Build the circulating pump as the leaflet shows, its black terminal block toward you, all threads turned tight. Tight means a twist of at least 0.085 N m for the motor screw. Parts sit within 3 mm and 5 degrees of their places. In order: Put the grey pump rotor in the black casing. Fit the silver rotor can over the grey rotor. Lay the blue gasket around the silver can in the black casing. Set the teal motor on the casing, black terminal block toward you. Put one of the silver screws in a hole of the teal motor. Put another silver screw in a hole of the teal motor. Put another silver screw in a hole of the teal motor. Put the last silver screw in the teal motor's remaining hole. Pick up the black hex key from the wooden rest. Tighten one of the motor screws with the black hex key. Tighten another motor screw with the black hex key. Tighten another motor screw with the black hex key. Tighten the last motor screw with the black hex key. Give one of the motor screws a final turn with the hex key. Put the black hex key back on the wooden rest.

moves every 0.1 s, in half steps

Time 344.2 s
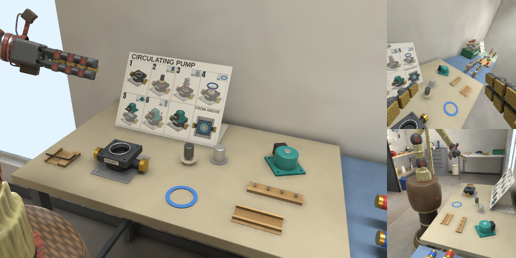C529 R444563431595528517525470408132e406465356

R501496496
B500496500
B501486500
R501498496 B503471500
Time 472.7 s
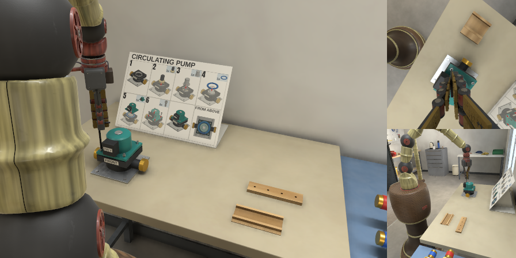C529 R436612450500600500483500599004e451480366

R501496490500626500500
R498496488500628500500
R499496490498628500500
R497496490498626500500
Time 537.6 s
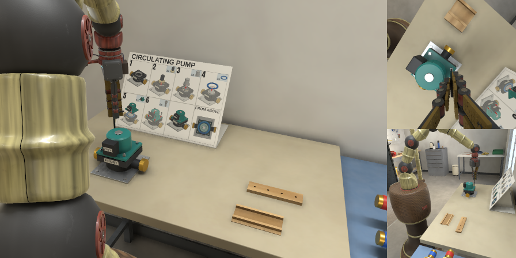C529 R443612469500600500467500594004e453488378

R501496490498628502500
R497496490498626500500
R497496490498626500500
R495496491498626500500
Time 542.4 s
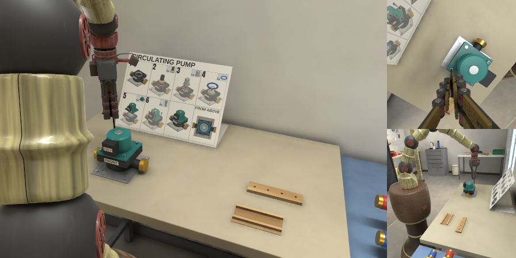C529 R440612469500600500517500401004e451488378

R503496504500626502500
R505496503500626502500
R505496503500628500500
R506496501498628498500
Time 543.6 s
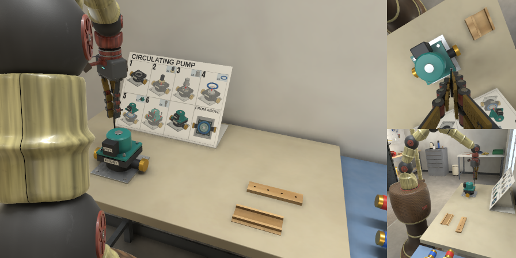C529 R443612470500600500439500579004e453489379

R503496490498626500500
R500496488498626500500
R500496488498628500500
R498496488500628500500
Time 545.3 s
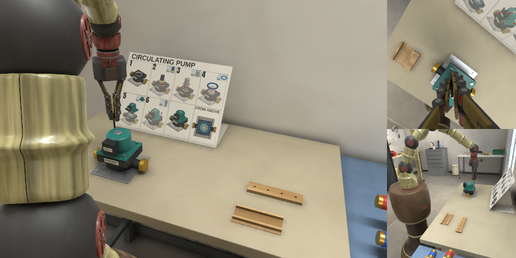C529 R442612467500600500594500533004e452487377

R501482496500478500500
R504482497500440500500
R504490501500402500500
R507496505500380500500
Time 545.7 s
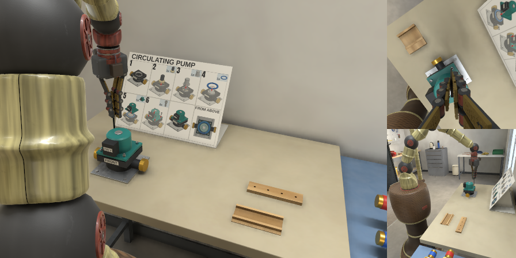C529 R443610467500600500568501574004e453486377

R505498505502376500500
R505496503502376500500
R502496502502376498500
R500496502502374498500
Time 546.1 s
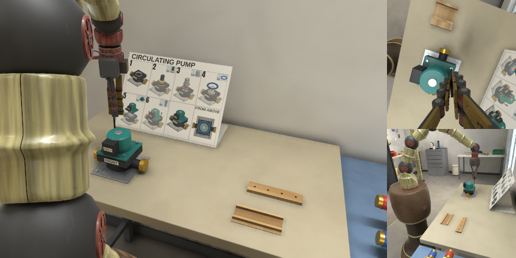C529 R443610469500600500499500600004e453487378

R497496505500374500500
R497496505500374500500
R497496505500376500500
R494496501502376500500
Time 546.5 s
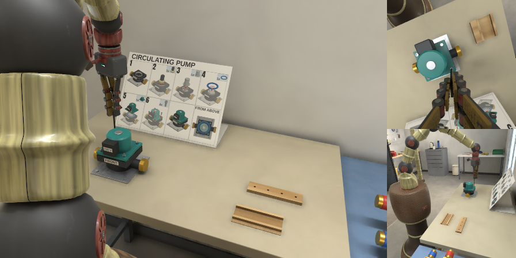C529 R443610470500600499416500555004e452488379

R494494499502374500500
R494496497502374500500
R494496497502374500500
R491496495502374500500
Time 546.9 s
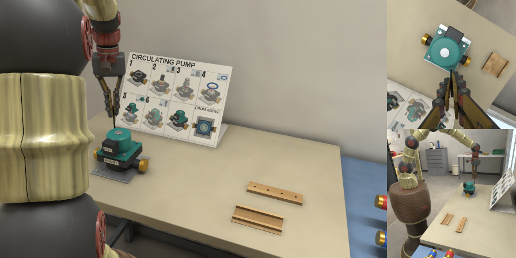C529 R441610471500600500402500481004e452488379

R493496493502374498500
R495496491500376498500
R497496490500376498500
R497496490500374500500
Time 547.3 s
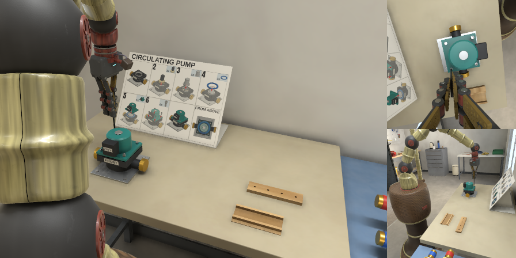C529 R440610469500600500461500408004e451488378

R499496490502374500500
R501496490502374500500
R503496490502374500500
R505498489500376500500
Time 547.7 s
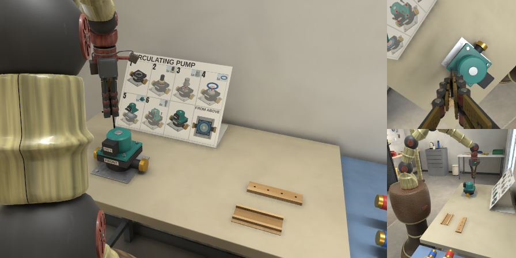C529 R440610468500600500546500411004e451487377

R505498491500384500500
R503500494500422500500
R501502496
R499504496
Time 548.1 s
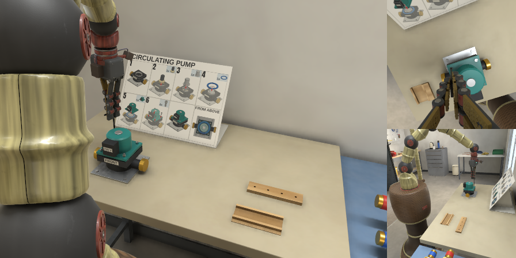C529 R440611467500600500580500440004e452487377

R500504498
R499502496
R499500496500500500500
hold
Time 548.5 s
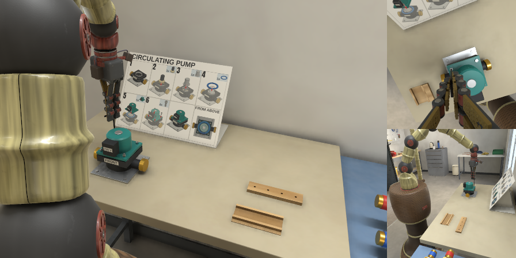C529 R440612467500600500580500440004e452487377

hold
R500496498500548502500
R498496500500598502500
R496496503500624502500
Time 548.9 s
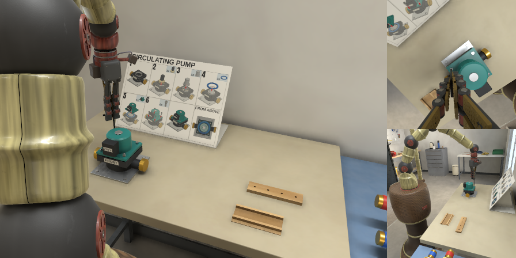C529 R440612468500600500557500418004e452487377

R497496505498626500500
R499496504498626500500
R503496506498626502500
R505496503500626502500
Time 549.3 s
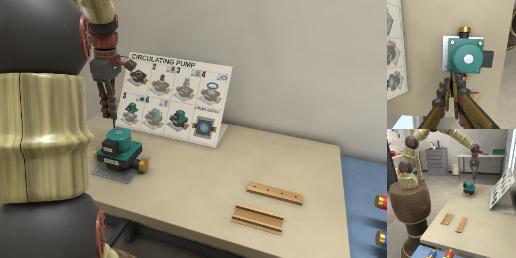C529 R440612469500600500474500404004e451488379

R506496503500628502500
R506496501500626500500
R506496501498626500500
R508496499498626500500
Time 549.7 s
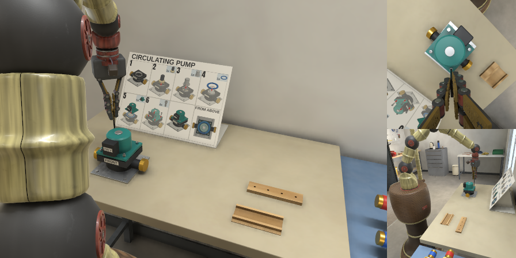C529 R441612471500600500409500459004e452489379

R508496497498628500500
R509496495500628500500
R509496493498626500500
R507496491498626500500
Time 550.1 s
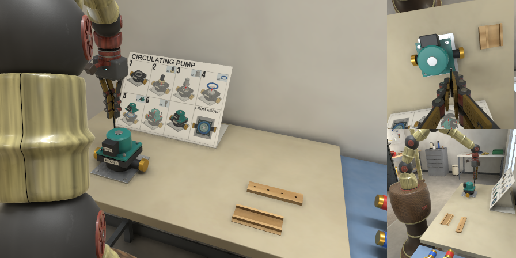C529 R443612470500600501416500554004e452489379

R507496491498628500500
R505496489498628500500
R505496489498626502500
R502496488498626500500
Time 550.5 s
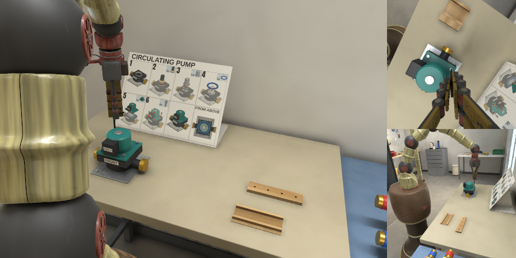C529 R443612469500600500488500599004e453488378

R500496488498626500500
R496496488498628500500
R497496490498628502500
R495496491498626502500
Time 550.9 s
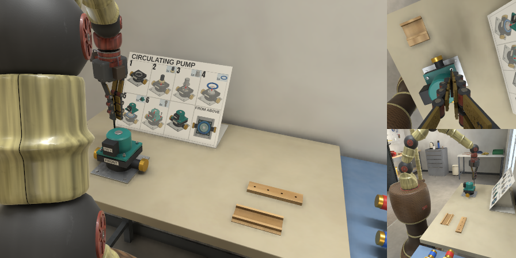C529 R443612468500600500570500572004e453487377

R495496493498618502500
R495496495498578500500
hold
R499496496500506500500
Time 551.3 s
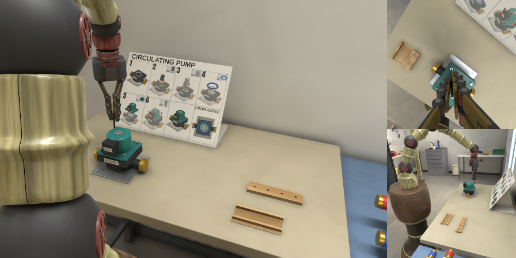C529 R442612467500600500594500534004e452487377

hold
Re496500519
hold
hold
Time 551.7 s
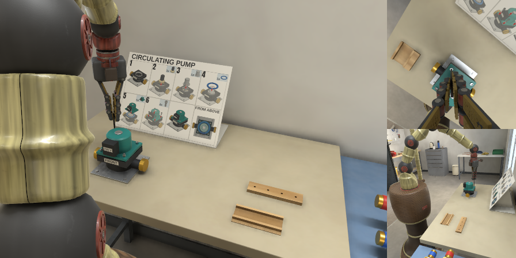C529 R442612467500600500594500534004e452487377

hold
R501488496500492500500
R501482496500478500500
R504484497500440500500
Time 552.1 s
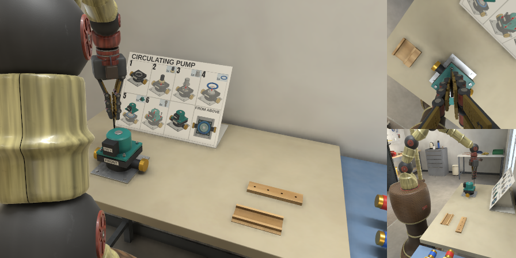C529 R442611467500600500592500540004e452486377

R506492501500404500500
R506496503500382500500
R505496505500376500500
R503496504502374500500
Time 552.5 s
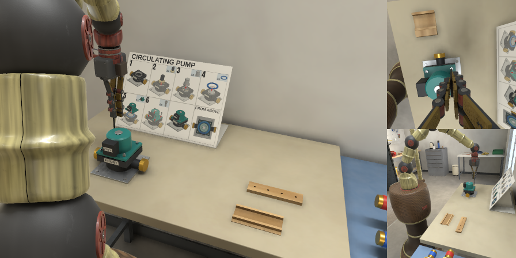C529 R443610468500600499530501595004e453487378

R503496504502374500500
R501496504502374500500
R499496504502376500500
R496496503502376500500
